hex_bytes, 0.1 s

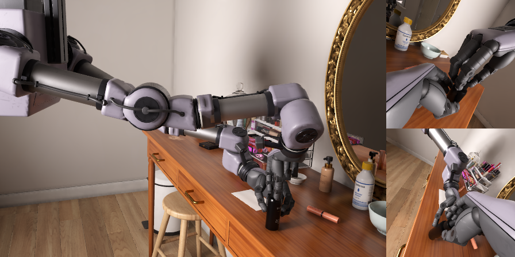R 213 346 803, 0 100 0, 2 0 100, 29, tips 15 26 125, 23 70 126, 5 69 125, -11 40 66, -27 38 59. L 217 396 811, -13 41 -90, -99 0 14, 28, tips 15 -25 124, 22 -68 125, 5 -67 126, -12 -43 56, -28 -40 51. Base. Camera 447, 1 24 97, 100 -4 0

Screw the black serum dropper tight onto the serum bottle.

8088057FA8007FF80CD118008148007FA7E27FF8007F0800800800800800800800800800800800800800DDF800800800800800800800800800800800800800800800800800800
